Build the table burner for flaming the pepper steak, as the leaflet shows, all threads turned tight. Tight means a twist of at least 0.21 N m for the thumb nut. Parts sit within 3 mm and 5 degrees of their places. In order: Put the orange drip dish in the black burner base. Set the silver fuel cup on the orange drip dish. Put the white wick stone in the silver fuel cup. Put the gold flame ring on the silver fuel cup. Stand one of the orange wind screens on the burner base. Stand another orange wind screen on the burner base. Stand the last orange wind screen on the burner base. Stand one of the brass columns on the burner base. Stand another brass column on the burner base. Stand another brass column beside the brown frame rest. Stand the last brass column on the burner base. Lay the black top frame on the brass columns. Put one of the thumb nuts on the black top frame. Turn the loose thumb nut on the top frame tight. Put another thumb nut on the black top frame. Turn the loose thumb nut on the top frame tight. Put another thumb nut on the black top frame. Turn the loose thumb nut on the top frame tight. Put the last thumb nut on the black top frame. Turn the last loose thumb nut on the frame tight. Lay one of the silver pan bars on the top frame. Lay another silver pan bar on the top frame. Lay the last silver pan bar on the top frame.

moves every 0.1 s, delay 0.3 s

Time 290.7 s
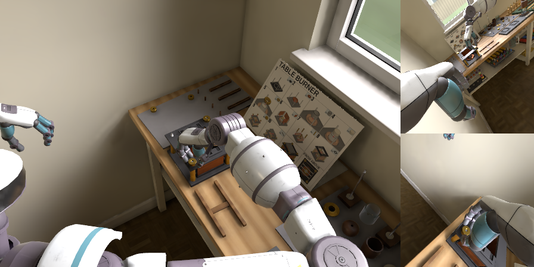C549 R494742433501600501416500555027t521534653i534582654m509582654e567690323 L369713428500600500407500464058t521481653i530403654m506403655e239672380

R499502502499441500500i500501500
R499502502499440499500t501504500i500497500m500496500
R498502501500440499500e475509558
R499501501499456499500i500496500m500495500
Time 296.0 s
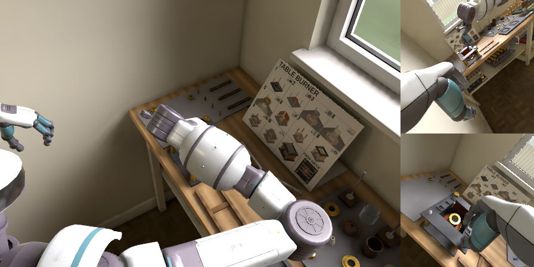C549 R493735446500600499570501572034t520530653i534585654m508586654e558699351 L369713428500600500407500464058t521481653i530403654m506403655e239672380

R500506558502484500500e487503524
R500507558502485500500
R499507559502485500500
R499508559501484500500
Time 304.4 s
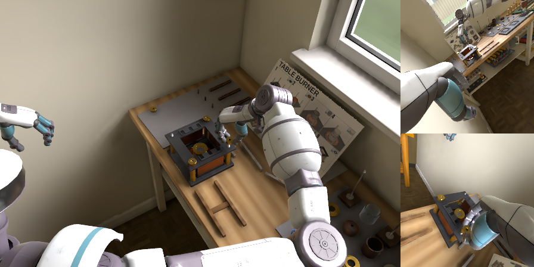C549 R526738453500600500413500548017t522539652i534578654m509575654e563698335 L369713428500600500407500464058t521481653i530403654m506403655e239672380

R498507500t501521493i498487495
R498509500
R499506500
R500503500t501522493i498487496m500490496
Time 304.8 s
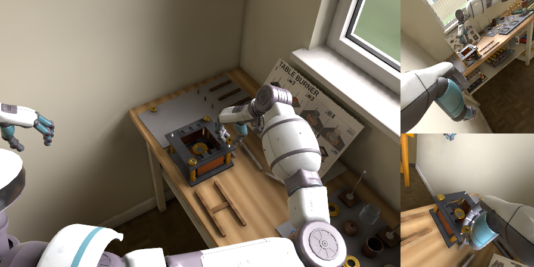C549 R526739453500600500413500548017t521539652i534578654m509575654e563699335 L369713428500600500407500464058t521481653i530403654m506403655e239672380

R500501500t502523492
R500500500t502524492i498486496
hold
hold
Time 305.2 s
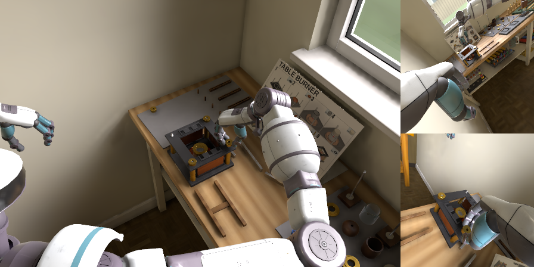C549 R526741453500600500413500548017t521539652i534578654m509575654e563699335 L369713428500600500407500464058t521481653i530403654m506403655e239672380

R500504500t502522493i498487496
R500507500
R500507500t502521494i498488496m499491497
hold
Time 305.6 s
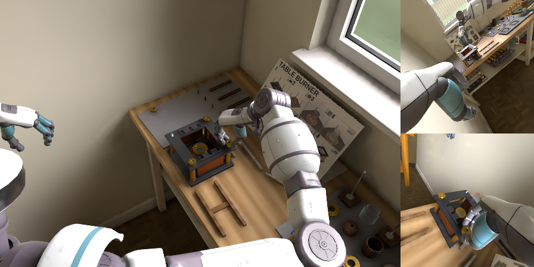C549 R526741453500600500413500548017t521539652i534577654m509575654e563699335 L369713428500600500407500464058t521481653i530403654m506403655e239672380

Rt502520494m499492497
hold
Rt502519494i498490497m500493497
Rt502518494e502493499
Re503488499
Re503485499
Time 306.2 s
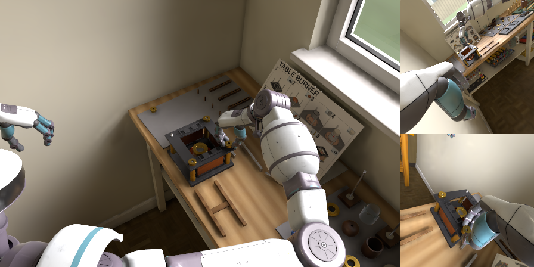C549 R526743453500600500413500548017t521539653i534577654m509575654e563700335 L369713428500600500407500464058t521481653i530403654m506403655e239672380

Re502486500
Rt502520494e502485500
Re502485500
R500501501e502484500
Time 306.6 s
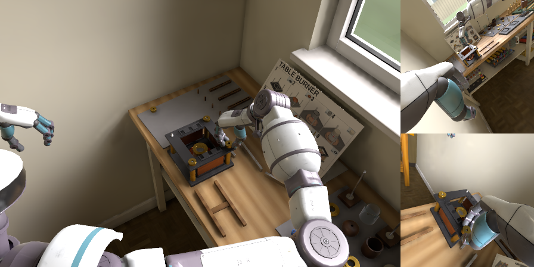C549 R526743453500600500413500548017t521538653i534577654m509575654e564695334 L369713428500600500407500464058t521481653i530403654m506403655e239672380

Re502484499
Re501486501
Re501487500
Re501486500
